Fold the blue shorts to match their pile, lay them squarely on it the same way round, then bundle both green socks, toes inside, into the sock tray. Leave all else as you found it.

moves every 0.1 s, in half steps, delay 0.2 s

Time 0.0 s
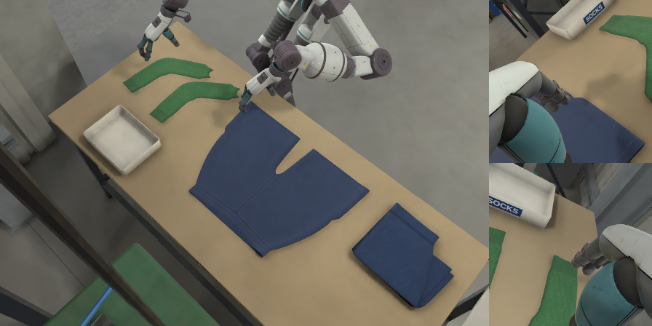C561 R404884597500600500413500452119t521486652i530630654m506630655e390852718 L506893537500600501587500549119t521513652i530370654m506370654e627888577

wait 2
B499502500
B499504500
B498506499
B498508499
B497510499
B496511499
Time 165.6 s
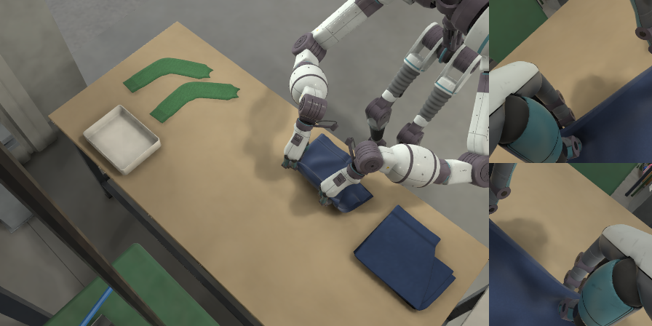C561 R542904472504600504437505423003t524549652i531573654m506572654e562889598 L572904437504600504586494551003t523451651i529427655m507428654e702883449

R521448518500500503500 L520448520t502471487i497524490
R523448520e487486502 L520448520499500502500m501512494
R523450520499500502500e487486502 L523448520
R523448520499500502500e489488501 L523448520499500502500
R523450520499500502500e491490498 L523448520499500502500
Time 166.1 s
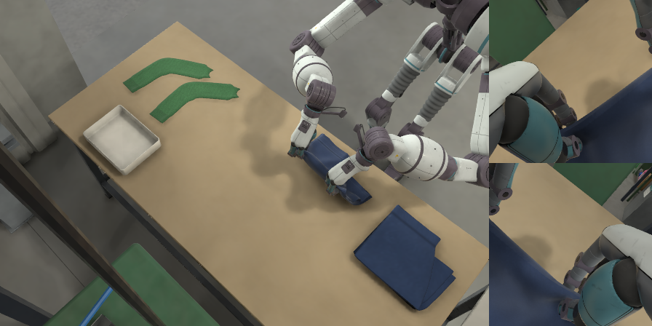C561 R547890476502600502437503422003t524549652i531573654m506572654e559886598 L577890441502600502586497552003t523451651i531427655m506428654e704880447

R523448520499500502500e490486497 L523448520i499525490
R523448520 L523448520499500502500
R521448518499500502500 L520446520
R520446517 L518446518e495476485
R520446517 L517446517t501469486
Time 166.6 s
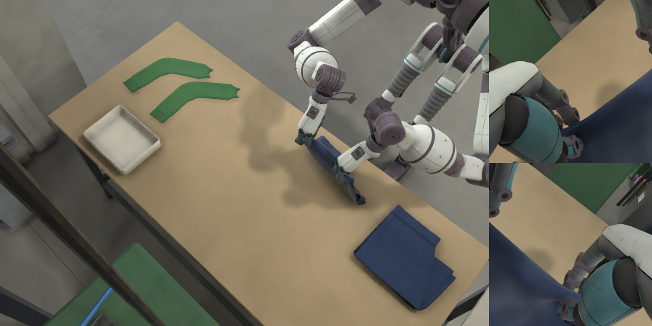C561 R553877481500600501437501422003t524549652i531573654m506572654e556883598 L583877446500600500586500552002t524451652i535429655m506428654e706877444

R520446517 L520448517
R520448517 L518446516m500513494
R518444516e479468485 L518444516
R517444514e467450493 L517444517
R517446514e460440500 L517444517e492466482
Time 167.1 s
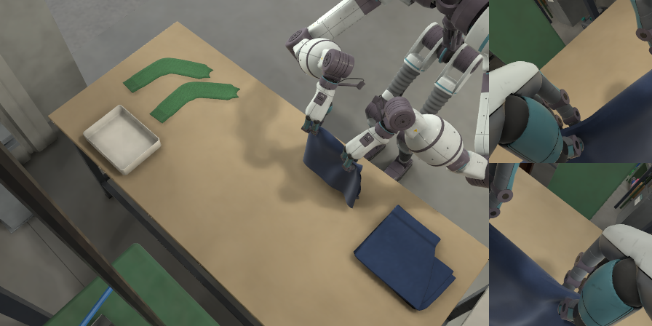C561 R558863485500600500437500422003t524549652i531573654m506572654e554879595 L588863451500600500585500552002t525451652i535429655m506428654e704871441

R517448514e461436503 L515448516e501450472
R515454513e461438506 L514452512e509440468
R512460510e468446507 L512460510e509446471
R511466509e476454503 L509464508e508454478
R508474507e482464503 L508474507e507466482
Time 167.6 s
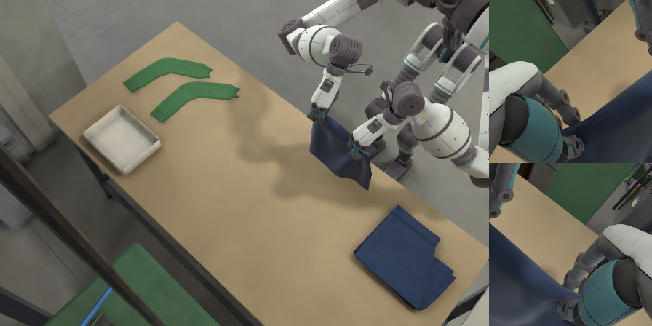C561 R562850489500600500437500422003t524549652i531573654m506572654e545865595 L592850454501600500585500552002t525451652i535429655m506429654e703862436

R505480504e483470504 L505480504e507470485
R503488503e489478504 L503488503e505480491
Le504490495
hold
hold
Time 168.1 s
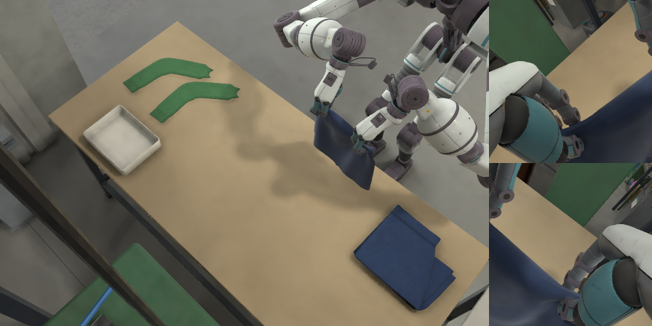C561 R564845490500600500437500422003t524549652i531573654m506572654e540856596 L593845456501600500586499552002t525451652i535429655m506429654e705852431

hold
L500498500
hold
hold
hold
